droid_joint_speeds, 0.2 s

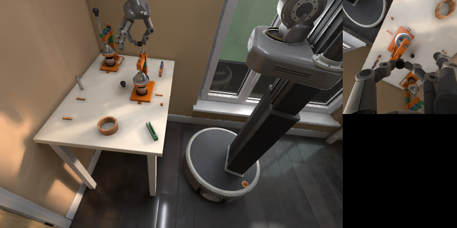R joints -3 39 6 92 -21 58 -50, 653 74 1076, 0 -1 -100, 70 72 -1, 20, tips 0 -23 175, 30 94 176, 0 21 177, -30 99 175. Torso joints 915. Base. Camera 254 767 1426, 18 -65 -74, -93 -35 8

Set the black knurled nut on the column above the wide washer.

[0.23, 0.03, -0.02, -0.09, 0.00, 0.06, -0.28, 0.96, 0.000, 0.000, 0.000, 0.000, 0.000, 0.000, 0.000, 0.000, 0.000, 0.000, 0.000, 0.000, 0.000, 0.000, 0.000, 0.00]
